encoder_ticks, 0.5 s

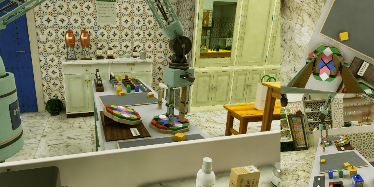R joints 9 55 95 0 30 64, 856 -129 806, 0 0 -100, -96 -29 0, 54. Torso joints 165. Camera 449 -1046 1204, 23 93 -27, 97 -24 1
2148,2675,3123,2046,2393,2782,54,165

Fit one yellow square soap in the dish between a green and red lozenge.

2198,2644,3132,2051,2418,2602,49,165
